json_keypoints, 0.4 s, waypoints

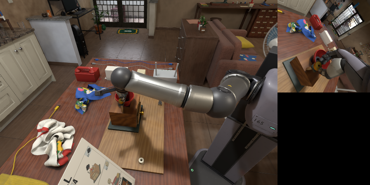R 430 -492 1065, -1 0 -100, -62 -79 1, 17, tips 6 29 102, 21 59 106, 5 59 105, -8 34 54. Base. Camera 713 -104 1501, -54 -54 -65, -70 72 -1
{"arm": {"points": [431.9, -492.0, 1184.9, 441.9, -477.2, 1064.8, 418.9, -506.6, 1065.0], "thumb": [5.9, 29.0, 101.9], "index": [21.3, 58.7, 105.5], "middle": [5.0, 59.1, 105.4], "ring": [-8.5, 34.0, 53.6]}, "base": [0.0, 0.0, 0.000]}

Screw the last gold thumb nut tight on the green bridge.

{"arm": {"points": [435.5, -492.6, 1178.8, 435.3, -464.3, 1058.8, 434.8, -521.0, 1058.9], "thumb": [16.6, 12.9, 105.0], "index": [20.7, 60.9, 105.6], "middle": [4.9, 60.2, 105.5], "ring": [-8.5, 33.5, 54.8]}, "base": [0.0, 0.1, 0.000]}
